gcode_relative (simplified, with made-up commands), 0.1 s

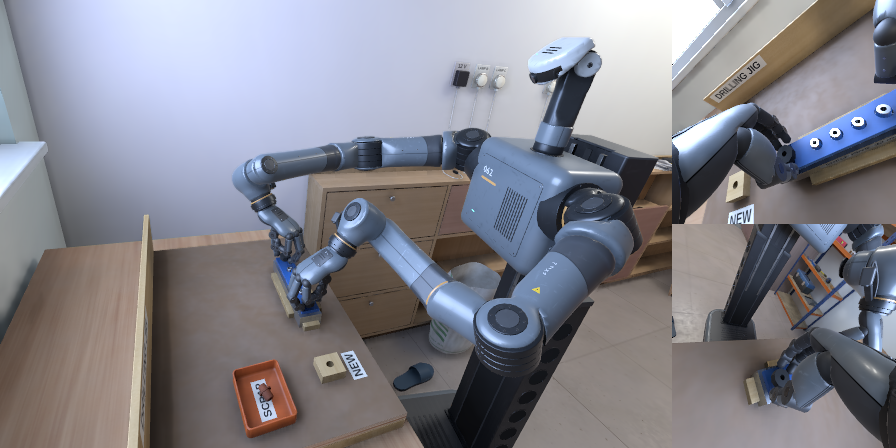R 598 -151 101, 1 2 -100, -79 61 1, 32, tips 17 23 124, 26 71 125, 6 71 124, -13 40 66. L 565 34 100, -1 -1 -100, -95 -32 2, 32, tips 17 -23 123, 26 -72 125, 6 -70 125, -13 -40 66. Base. Camera 711 678 637, -25 -85 -46, -97 22 12

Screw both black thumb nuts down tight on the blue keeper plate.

T1 G91 G1 X0.0 Y-0.2 Z0.5 A-0.3 B0.1 C3.5 S22.7
T1 M100 (thumb) -0.9 -1.2 1.0
T1 M100 (index) 0.0 -1.1 0.0
T1 M100 (middle) 0.0 -2.1 0.0
T1 M100 (ring) 0.0 0.0 2.0
T2 G91 G1 X0.1 Y-0.2 Z0.8 A0.1 B-0.1 C3.5 S25.2
T2 M100 (thumb) 0.0 3.9 1.0
T2 M100 (index) 0.0 2.0 1.0
T2 M100 (middle) 0.0 0.5 1.0
T2 M100 (ring) 0.2 0.0 1.3
